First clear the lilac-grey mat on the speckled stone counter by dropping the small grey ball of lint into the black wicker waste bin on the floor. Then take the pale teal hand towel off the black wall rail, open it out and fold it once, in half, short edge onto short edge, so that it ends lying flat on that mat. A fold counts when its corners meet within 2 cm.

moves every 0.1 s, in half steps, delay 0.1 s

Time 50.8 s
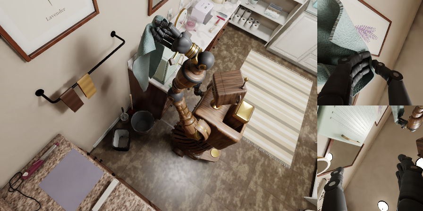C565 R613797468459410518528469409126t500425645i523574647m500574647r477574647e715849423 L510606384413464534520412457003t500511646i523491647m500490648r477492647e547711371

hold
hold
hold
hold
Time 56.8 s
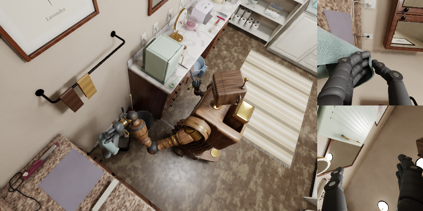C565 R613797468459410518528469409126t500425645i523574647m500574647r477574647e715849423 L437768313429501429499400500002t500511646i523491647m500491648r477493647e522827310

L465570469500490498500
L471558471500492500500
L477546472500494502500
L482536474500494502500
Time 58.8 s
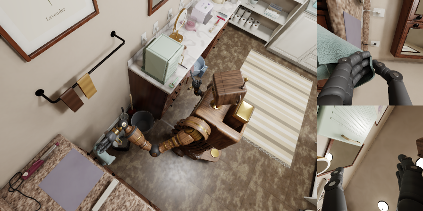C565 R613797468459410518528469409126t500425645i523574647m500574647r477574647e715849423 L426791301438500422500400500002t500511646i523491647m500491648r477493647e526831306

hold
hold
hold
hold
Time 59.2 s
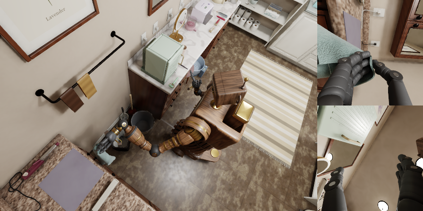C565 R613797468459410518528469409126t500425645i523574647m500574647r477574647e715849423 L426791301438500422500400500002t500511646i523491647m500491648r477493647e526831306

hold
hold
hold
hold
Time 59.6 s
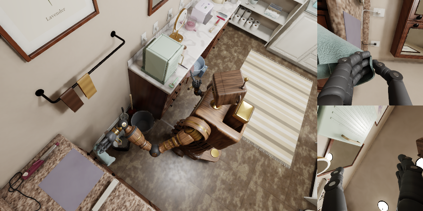C565 R613797468459410518528469409126t500425645i523574647m500574647r477574647e715849423 L426791301438500422500400500002t500511646i523491647m500491648r477493647e526831306

hold
hold
hold
hold
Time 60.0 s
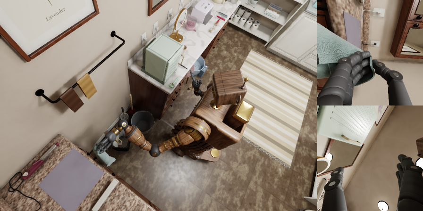C565 R613797468459410518528469409126t500425645i523574647m500574647r477574647e715849423 L426791301438500422500400500002t500511646i523491647m500491648r477493647e526831306

hold
hold
hold
hold
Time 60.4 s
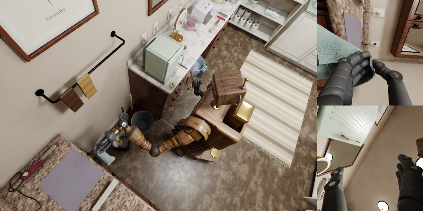C565 R613797468459410518528469409126t500425645i523574647m500574647r477574647e715849423 L426791301438500422500400500002t500511646i523491647m500491648r477493647e526831306

hold
hold
hold
hold
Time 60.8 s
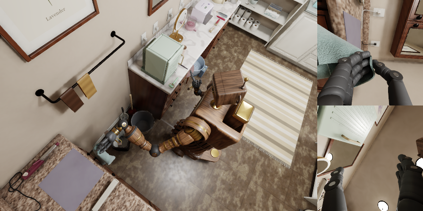C565 R613797468459410518528469409126t500425645i523574647m500574647r477574647e715849423 L426791301438500422500400500002t500511646i523491647m500491648r477493647e526831306

hold
hold
hold
hold
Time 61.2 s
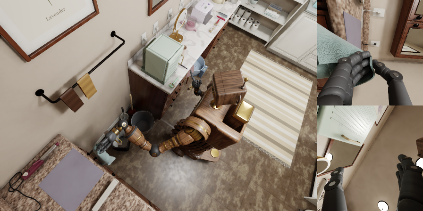C565 R613797468459410518528469409126t500425645i523574647m500574647r477574647e715849423 L426791301438500422500400500002t500511646i523491647m500491648r477493647e526831306

hold
hold
hold
hold
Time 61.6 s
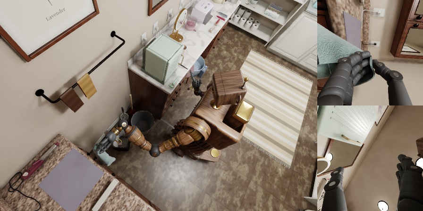C565 R613797468459410518528469409126t500425645i523574647m500574647r477574647e715849423 L426791301438500422500400500002t500511646i523491647m500491648r477493647e526831306

hold
hold
hold
hold
hold
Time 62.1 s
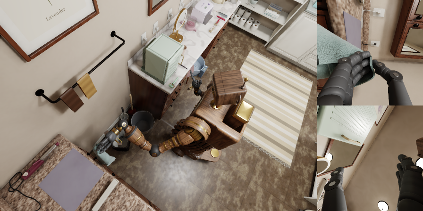C565 R613797468459410518528469409126t500425645i523574647m500574647r477574647e715849423 L426791301438500422500400500002t500511646i523491647m500491648r477493647e526831306

hold
hold
hold
hold
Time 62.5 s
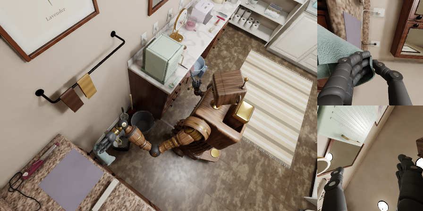C565 R613797468459410518528469409126t500425645i523574647m500574647r477574647e715849423 L426791301438500422500400500002t500511646i523491647m500491648r477493647e526831306

L496508496512500492500
L492520490524498482500
L490524488530496479500
L490524488530496477500
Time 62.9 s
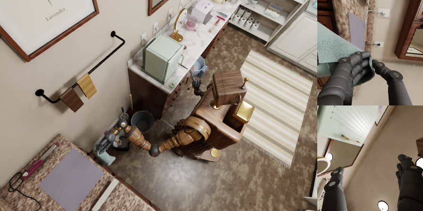C565 R613797468459410518528469409126t500425645i523574647m500574647r477574647e715849423 L425793300439511422494401491002t500511646i523491647m500491648r477493647e524829306

L488522486528498477500
L488522484528500477500
L484522480528500475500
L480520474528500475500
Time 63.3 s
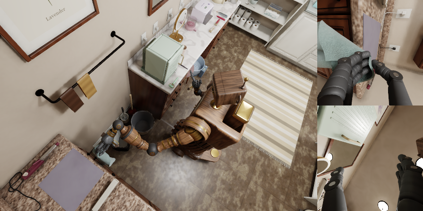C565 R613797468459410518528469409126t500425645i523574647m500574647r477574647e715849423 L422799297445538426477408470002t500511646i523491647m500491648r477493647e520822307

L477516466528502477500
L473512457528504479500
L471508453524504484500
L471504453518504490500
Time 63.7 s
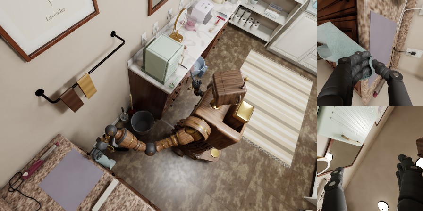C565 R613797468459410518528469409126t500425645i523574647m500574647r477574647e715849423 L417804290453562437461422452002t500511646i523491647m500491648r477493647e515813306

L471502455510504496500
L469498453504504502500
L469498453498502506500r500501500
L469498455492502508500
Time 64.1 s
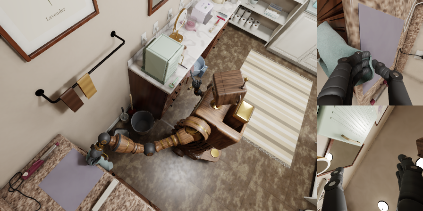C565 R613797468459410518528469409126t500425645i523574647m500574647r477574647e715849423 L411805280454570445456428446002t500511646i523491647m500491648r477493646e512805304

L469496455486502510500
L471494455484502514500r500501500
L471492455482504516500t500498499
L471492455480504518500
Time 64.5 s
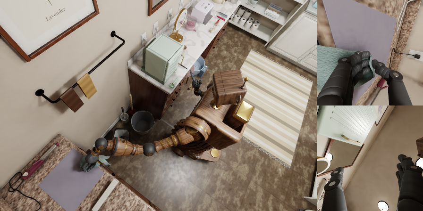C565 R613797468459410518528469409126t500425645i523574647m500574647r477574647e715849423 L404804270449561440461421453002t500511646i523491647m500491648r477494647e512803303

L475494462480502516500
L481494470482502514500
L488496484488502510500
hold
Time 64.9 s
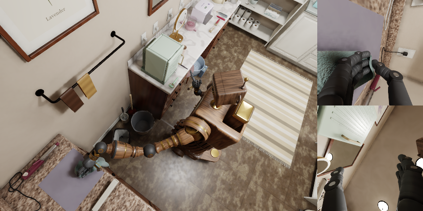C565 R613797468459410518528469409126t500425645i523574647m500574647r477574647e715849423 L398802262441546433469411465002t500511646i523491647m500491648r477494647e513804301

hold
hold
hold
hold
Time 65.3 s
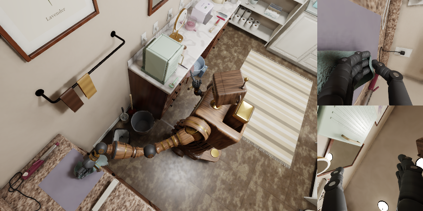C565 R613797468459410518528469409126t500425645i523574647m500574647r477574647e715849423 L398802261440544433471410467002t500511646i523491647m500491647r477494647e514805301

hold
hold
hold
hold
